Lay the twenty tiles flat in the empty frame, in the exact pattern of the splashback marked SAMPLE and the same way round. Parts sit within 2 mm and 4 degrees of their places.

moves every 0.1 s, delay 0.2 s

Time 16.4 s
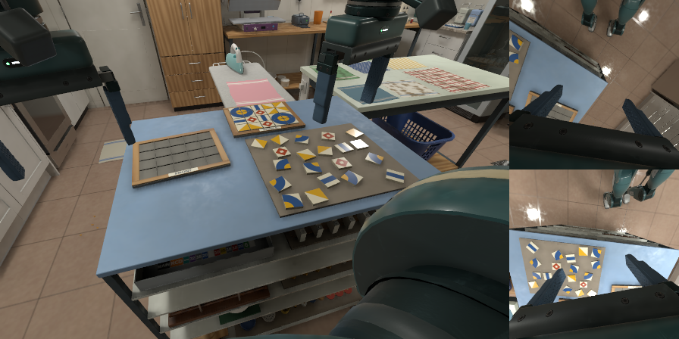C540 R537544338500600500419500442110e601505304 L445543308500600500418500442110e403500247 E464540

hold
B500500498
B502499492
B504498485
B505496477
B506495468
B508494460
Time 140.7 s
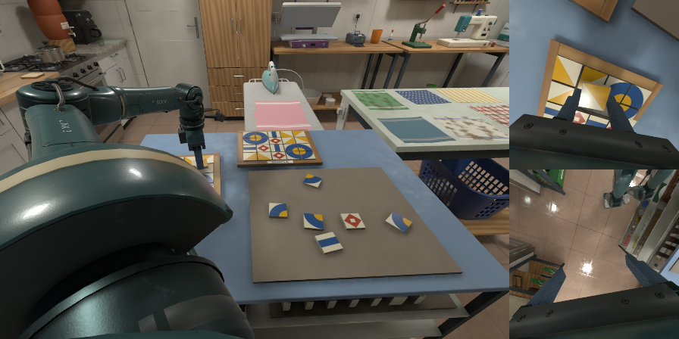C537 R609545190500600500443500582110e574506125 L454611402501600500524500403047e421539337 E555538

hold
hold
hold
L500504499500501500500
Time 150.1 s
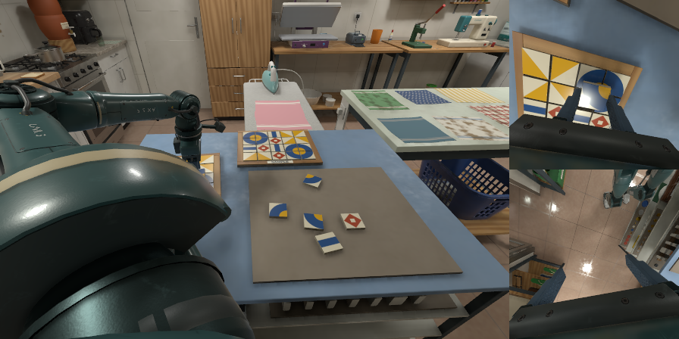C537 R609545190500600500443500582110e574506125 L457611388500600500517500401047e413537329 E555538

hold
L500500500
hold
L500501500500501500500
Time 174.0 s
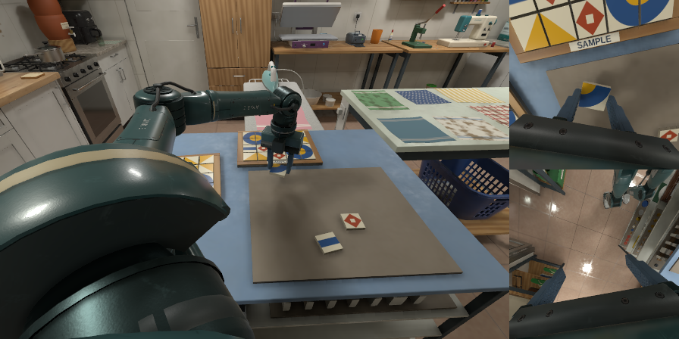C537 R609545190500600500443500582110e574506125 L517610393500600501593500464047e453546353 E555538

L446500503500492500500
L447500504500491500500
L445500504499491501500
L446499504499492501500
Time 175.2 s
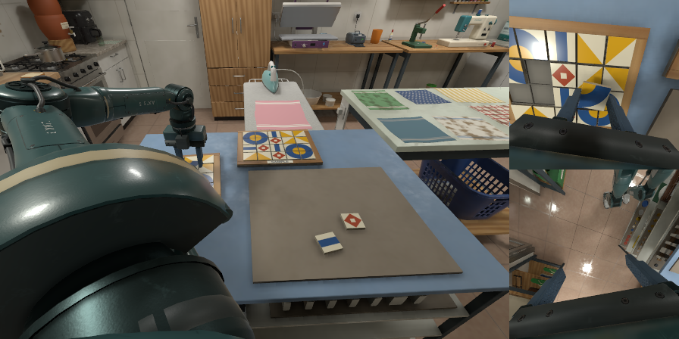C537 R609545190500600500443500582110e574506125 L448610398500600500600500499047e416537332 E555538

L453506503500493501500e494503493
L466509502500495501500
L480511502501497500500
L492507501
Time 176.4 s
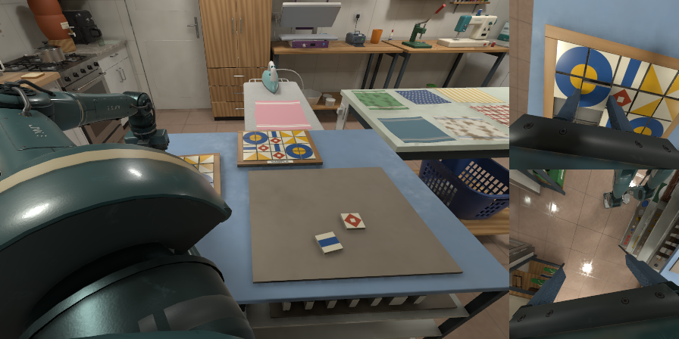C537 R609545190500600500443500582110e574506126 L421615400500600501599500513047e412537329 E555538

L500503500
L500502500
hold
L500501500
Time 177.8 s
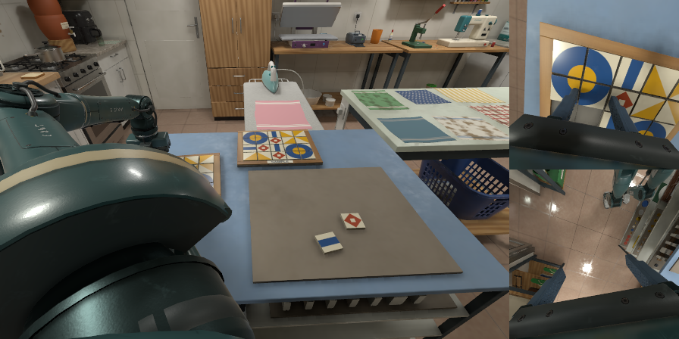C537 R609545190500600500443500582110e574506125 L422617400500600500599500513060e413538330 E555538

L544486489500499500500
L550493486500498500500
L553497484e502503503
L553499483500498500500
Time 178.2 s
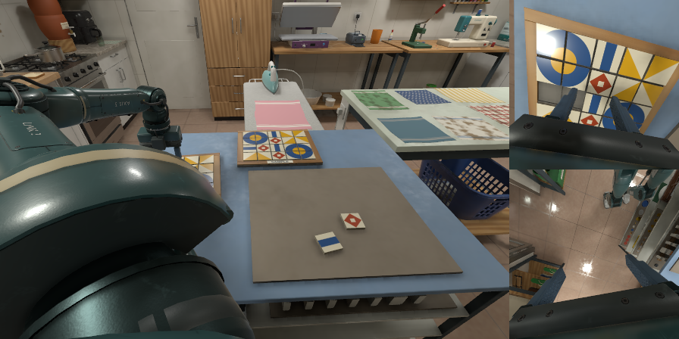C537 R609545190500600500443500582110e574506126 L435610397500600501599500514060e412536328 E555538

L554500481
L553501479500498500500
L552500478
L551500478
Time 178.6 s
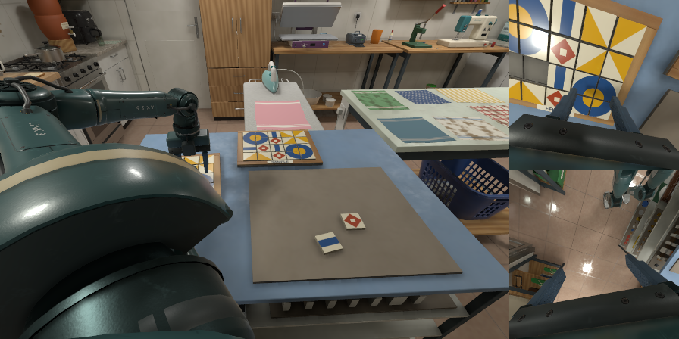C537 R609545190500600500443500582110e574506125 L458610389499600501599500517060e414537330 E555538

L550500477500498500500
L550501475
L550500474500498500500
L548500473
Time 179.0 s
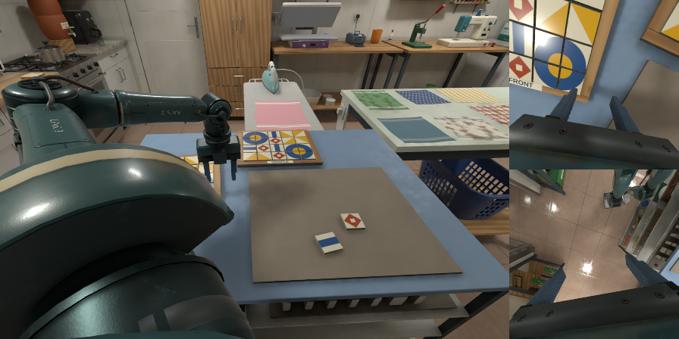C537 R609545190500600500443500582110e574506125 L479610379499600501598501519060e419538335 E555538

L548500472500498499500
L548500471
L548500470
L547500470500498500500
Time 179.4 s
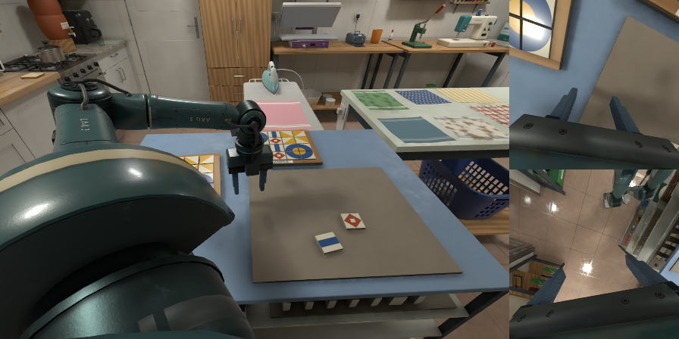C537 R609545190500600500443500582110e574506125 L499610368500600501598500522060e428541343 E555538

L546500468e539506518
L545500468500498500500e541507515
L545500467e544508513
L544502465500499500500e546510510
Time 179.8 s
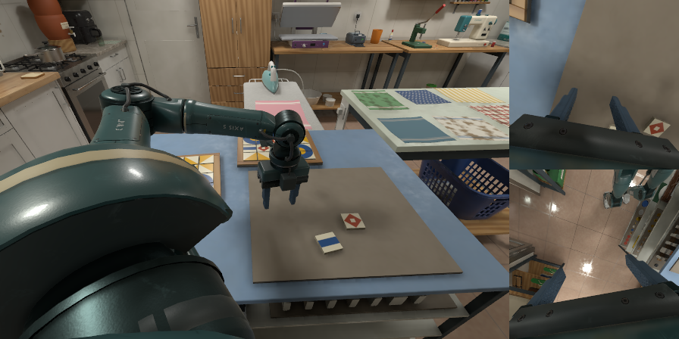C537 R609545190500600500443500582110e574506125 L519610354500600501597500524060e443545350 E555538

L543503466500499500500e546507508
L540507467
L532510473500499500500
L521513482
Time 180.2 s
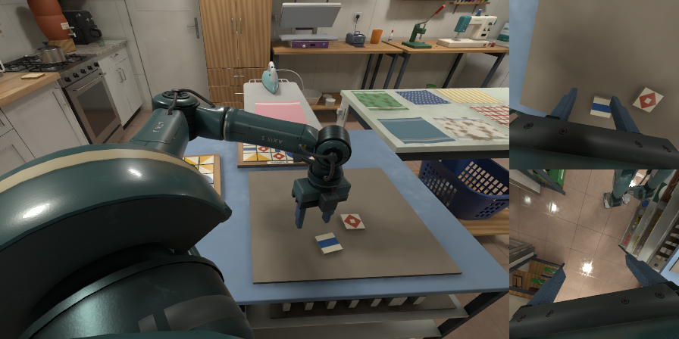C537 R609545190500600500443500582110e574507125 L535611342500600501597500525060e462549355 E555538

L509511492500499499500
L503506497
hold
hold
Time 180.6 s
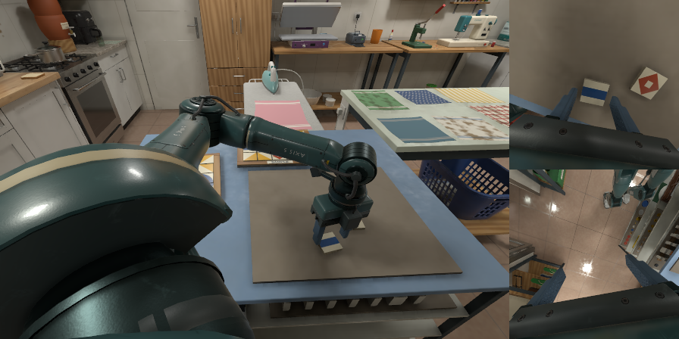C537 R609545190500600500443500582110e574506125 L545615333500600501596500527060e474552355 E555538

hold
L499507501499501500500
L499512501499502500500
L499511501
L501506500
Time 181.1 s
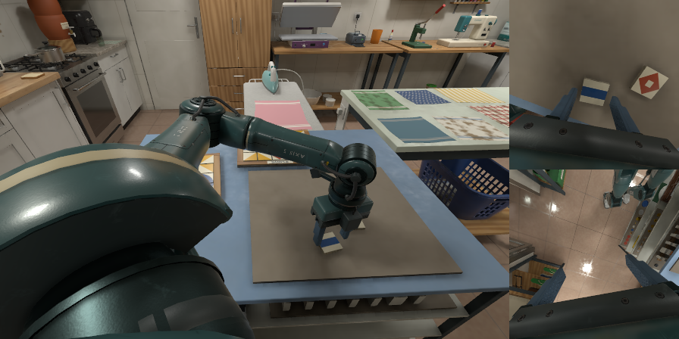C537 R609545190500600500443500582110e574506125 L545616333500600500597500526060e474552355 E555538

L500503500
L500501500
hold
L500500500500500500479
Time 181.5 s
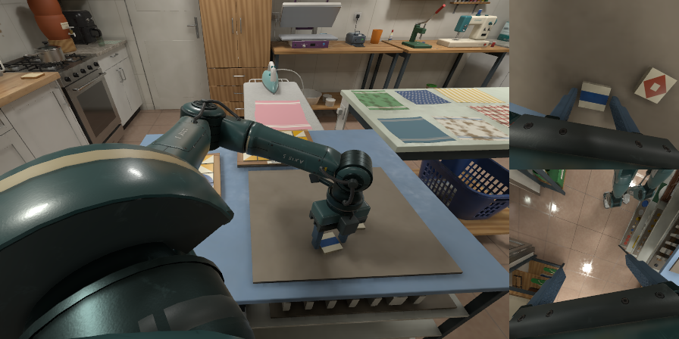C537 R609545190500600500443500582110e574506125 L545620333500600500597500525060e474554355 E555538

hold
hold
hold
hold
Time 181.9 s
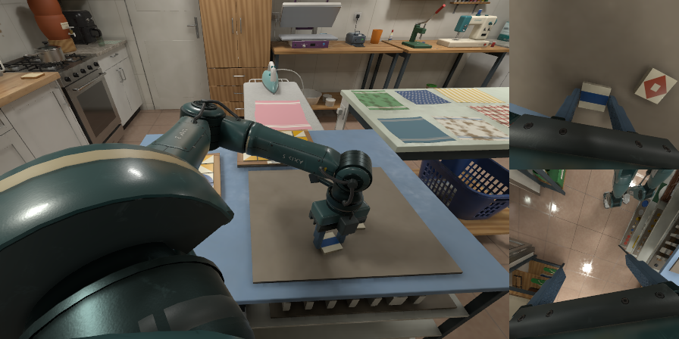C537 R609545190500600500443500582110e574506125 L545620334500600500597500525048e474554355 E555538

hold
L500498500
L499490501
L495482504
L482479513500501500500
L468481524
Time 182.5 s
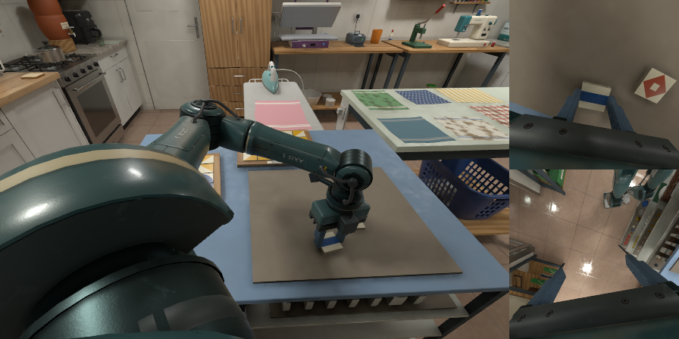C537 R609545190500600500443500582110e574506125 L545619333500600500597500525047e474553355 E555538

L458486530
L454492531499501500500
L452497531
L451500531500501501500
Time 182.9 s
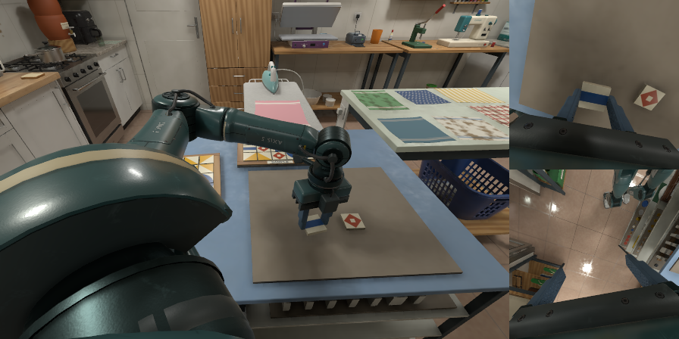C537 R609545190500600500443500582110e574506125 L533611342500600500597500524047e460549354 E555538

L450500530500501501500
L450500529500502500500
L449500527
L448500526500501500500
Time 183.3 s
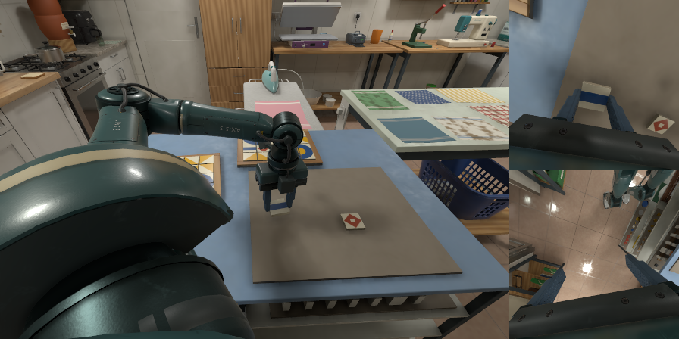C537 R609545190500600500443500582110e574506125 L513610355500600500597500522047e439544349 E555538

L447500525500501500500
L447500523e469492476
L447500522500501500500e474493476
L447499521500502500500e477494477
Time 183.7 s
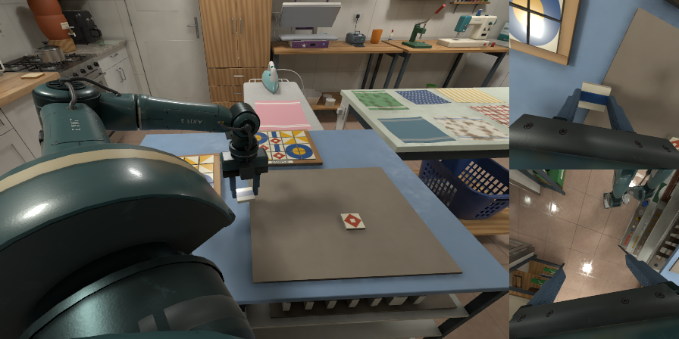C537 R609545190500600500443500582110e574506125 L491610366500600500598500520047e423539339 E555538

L445500519e479493477
L446500517e482493478
L444500516500501501500e483494478
L445499514500502501500
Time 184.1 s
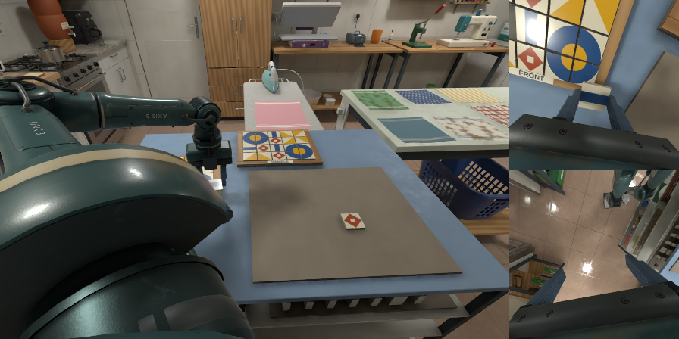C537 R609545190500600500443500582110e574506125 L469610375500600500598500518047e413536329 E555538

L444499512500502500500
L443500511
L444500509501501500500e491500486
L443501507500502500500e492502487
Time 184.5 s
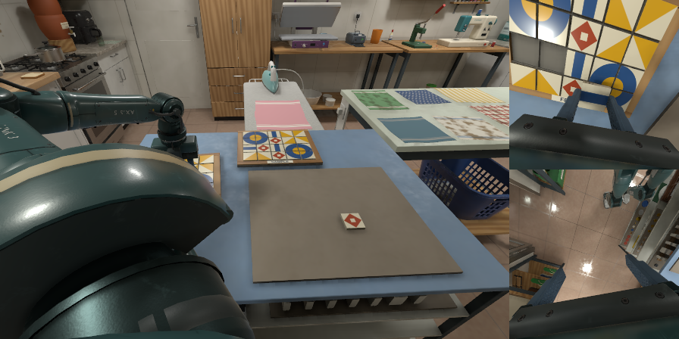C537 R609545190500600500443500582110e574506125 L445610381500600500599500516047e407533321 E555538

L446503505e494502490
L449506504500501500500e496503493
L463510502501501501500
L478511501
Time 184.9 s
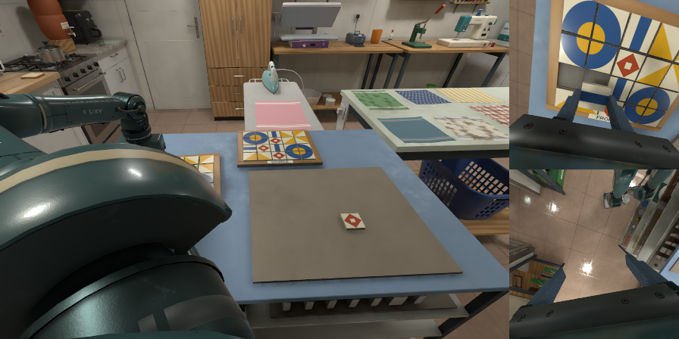C537 R609545190500600500443500582110e574506125 L421610384500600500599500515047e403534315 E555538

L491507501
L497503501
hold
hold
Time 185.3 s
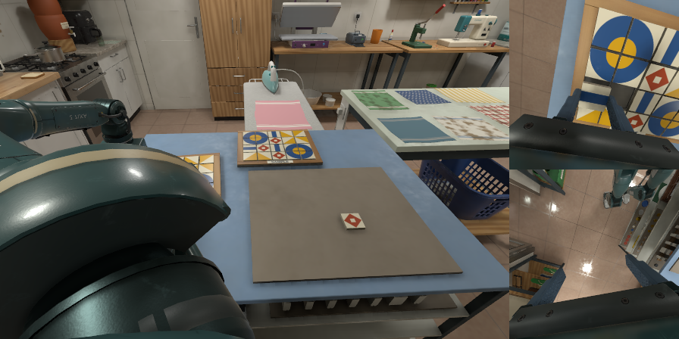C537 R609545190500600500443500582110e574506125 L410614385500600501599500514047e403535314 E555538

L501505500500501500500
L501510501
L500510501
L500507501
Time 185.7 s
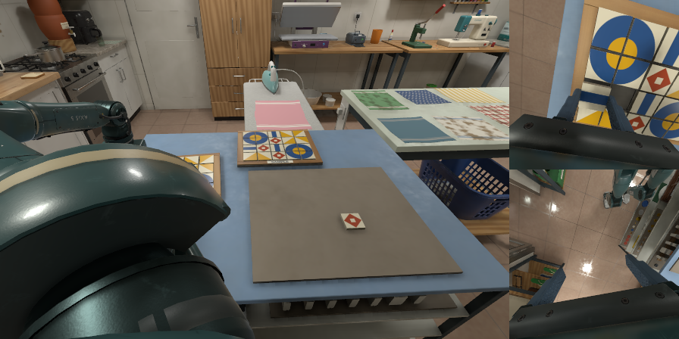C537 R609545190500600500443500582110e574506126 L410615385500600501599500513047e403535315 E555538

L500505500
L500503500
hold
L500501500
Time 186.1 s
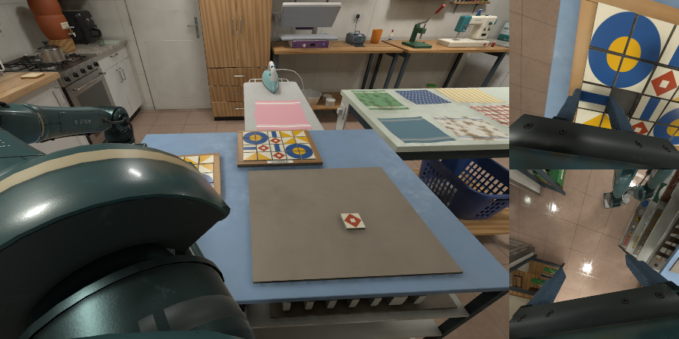C537 R609545190500600500443500582110e574506126 L410619386500600501599500513047e404536316 E555538

hold
hold
L500501500499500500510
L500501500499500500506
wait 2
L501496500500500499506
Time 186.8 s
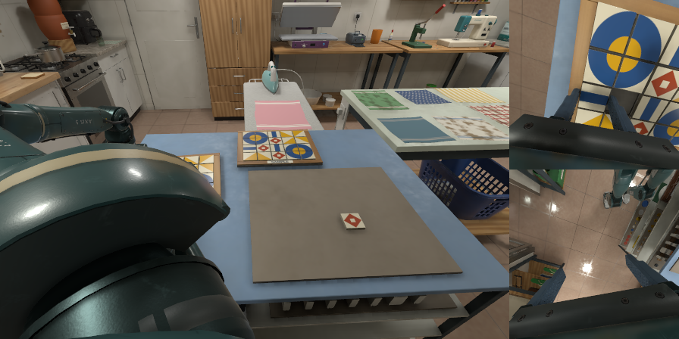C537 R609545190500600500443500582110e574506126 L410619386499600500599501513053e404536316 E555538

L504487499
L515481498500501500500
L531480495e498496496
L546484493
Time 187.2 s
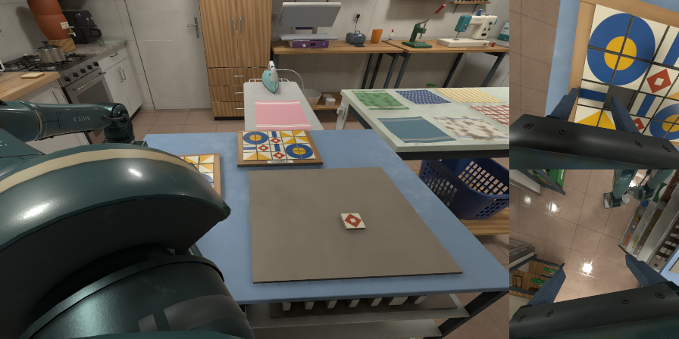C537 R609545190500600500443500582110e574506125 L411615385500600500599500513059e404535316 E555538

L554490492
L557497491500501500500
L557500491
L556500491500501500500
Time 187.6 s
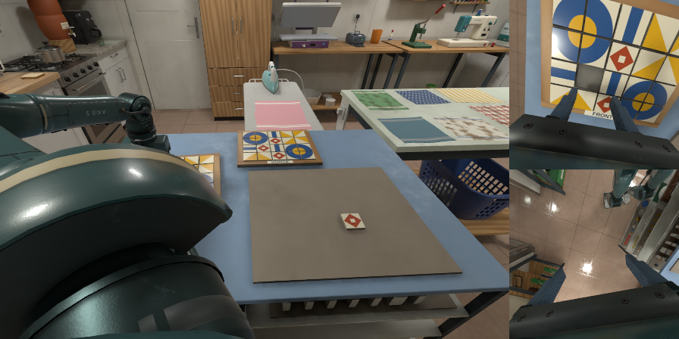C537 R609545190500600500443500582110e574506126 L431610382500600500599500512059e404533315 E555538

L557500490e511506518
L557500489500501500500e513508520
L557500489e517507523
L556500489500501499500e520508525
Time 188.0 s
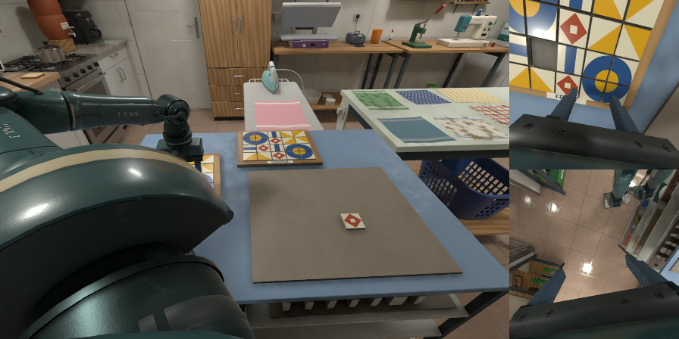C537 R609545190500600500443500582110e574506125 L455610378499600501599501511059e408534322 E555538

L556501488
L557500489500501500500
L556501488
L557500487500501500500
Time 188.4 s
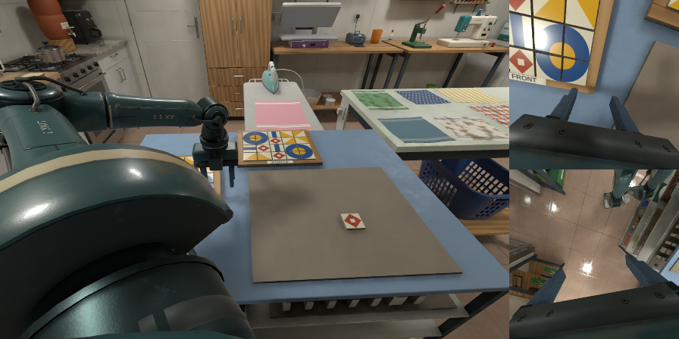C537 R609545190500600500443500582110e574506125 L478610373500600500600500509059e416537332 E555538

L556500487
L556500486500501499500
L556500486500501500500
L556500486500501500500
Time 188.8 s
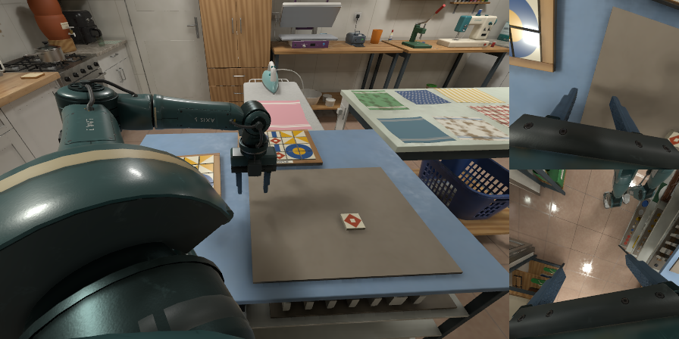C537 R609545190500600500443500582110e574506125 L502610368500600500600500508059e430542344 E555538

L556500486
L556500485501501499500e551506514
L555500484e552506510
L555500484500501500500e552507506
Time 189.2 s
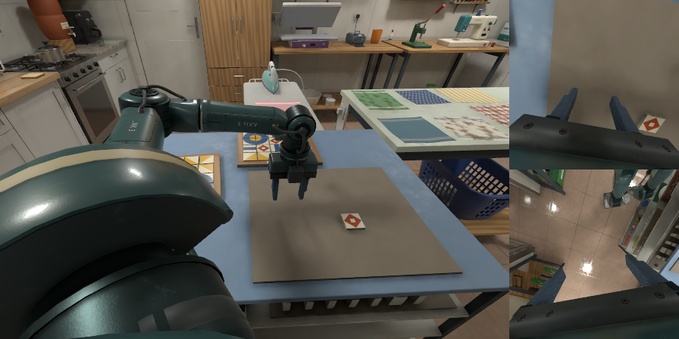C537 R609545190500600500443500582110e574506125 L526610362500600500600500507059e449547352 E555538

L556501483500501500500e556508502
L555503484e553504499
L552506484500501499500e552506495
L542509487
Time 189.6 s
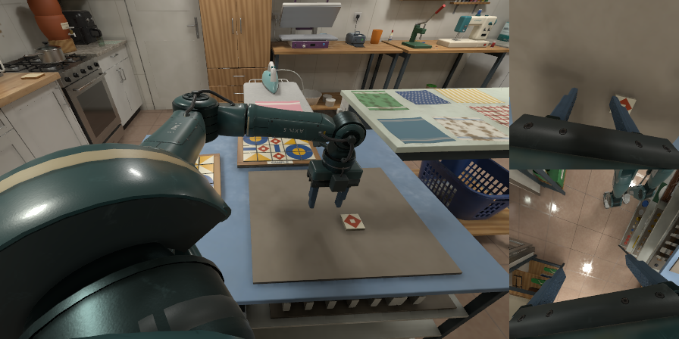C537 R609545190500600500443500582110e574506125 L549610355499600500600501506059e472550355 E555538

L527513491
L514512496
L505506499
hold
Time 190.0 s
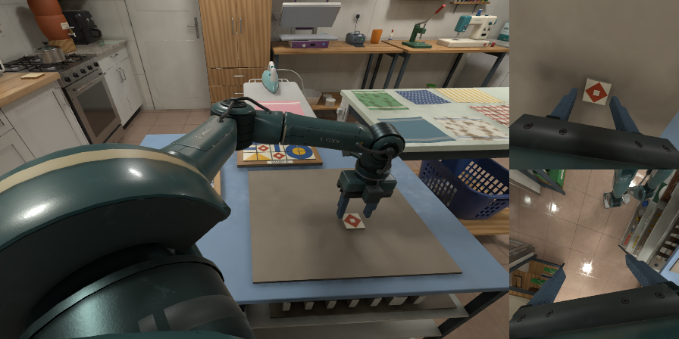C537 R609545190500600500443500582110e574506125 L564614350500600500600500505059e489552353 E555538

hold
hold
L500506501500501500500
L500512501500502500500
L499511501
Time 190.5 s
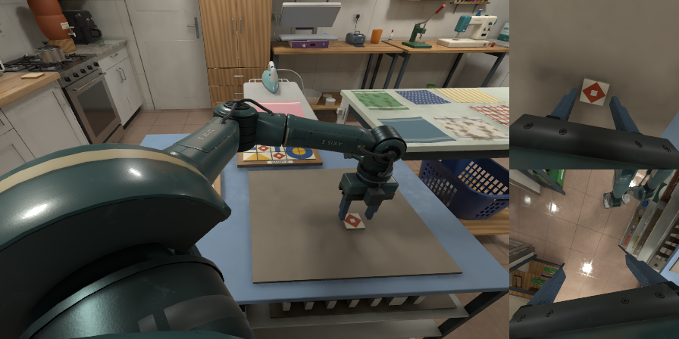C537 R609545190500600500443500582110e574506125 L565615350500600500600500505059e490553352 E555538

L500506500
hold
hold
L500500500500500500479
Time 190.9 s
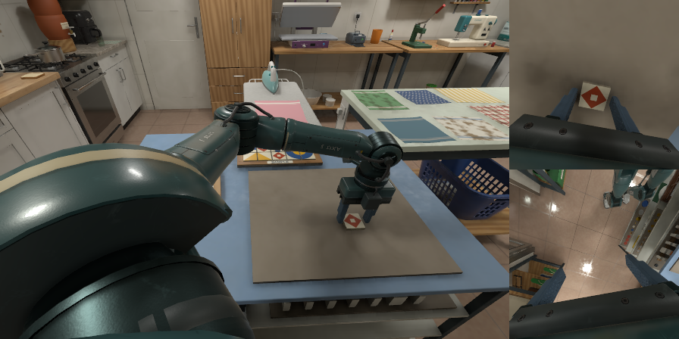C537 R609545190500600500443500582110e574506125 L565619350500600500600500503059e491554352 E555538

hold
hold
hold
L500498500
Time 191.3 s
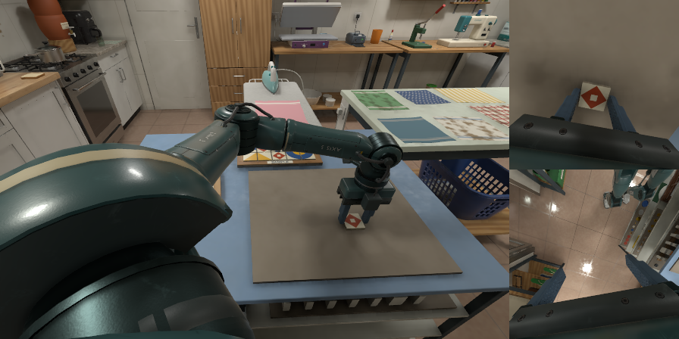C537 R609545190500600500443500582110e574506125 L565619350500600500600500503048e491555352 E555538

L498491500
L494482502
L479479507
L462481512500499501500
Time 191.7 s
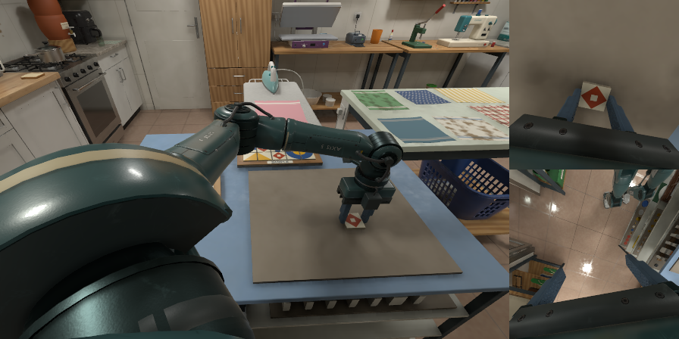C537 R609545190500600500443500582110e574506125 L565618350500600500600500503047e490554352 E555538

L450487515
L446493515500499500500
L444498515
L444500515499499500500
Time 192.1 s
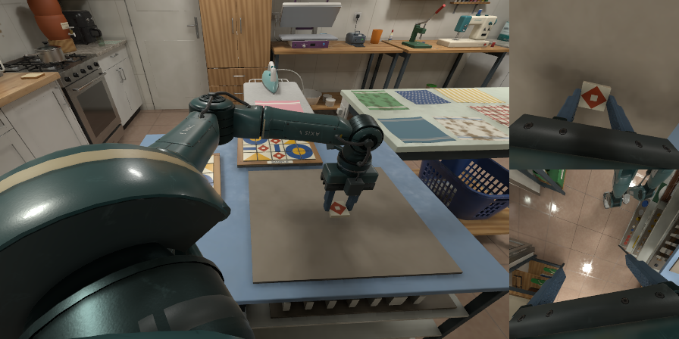C537 R609545190500600500443500582110e574506125 L551610354500600501600500504047e477550355 E555538

L444500516499498501500
L445500515
L444500515500499501500
L444500515500499500500
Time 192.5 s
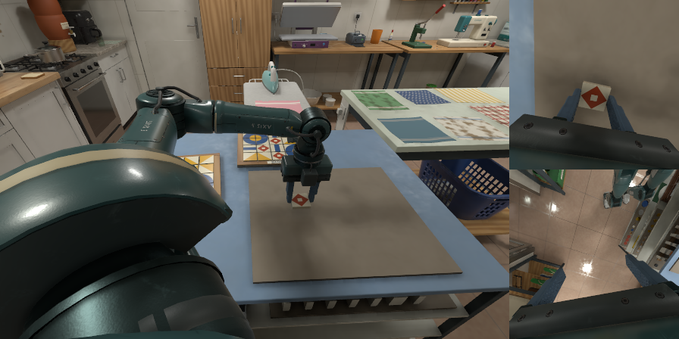C537 R609545190500600500443500582110e574506125 L528610361500600500600500506047e454547353 E555538

L445499515500498500500
L445500514
L444500515500499500500
L444500514499499500500e465490475
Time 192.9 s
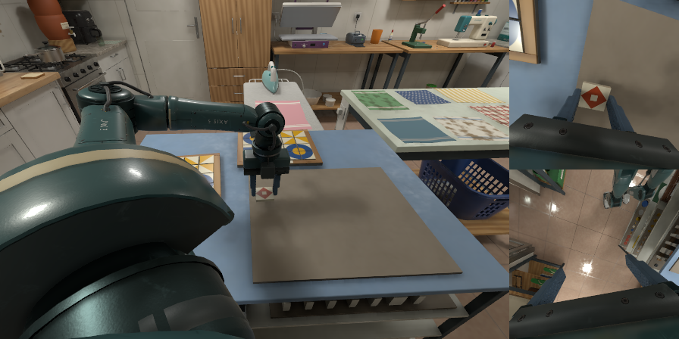C537 R609545190500600500443500582110e574506125 L504610367500600500600500508047e434543346 E555538

L444499514e468492473
L445499514500499500500
L443500514500498501500
L443500514
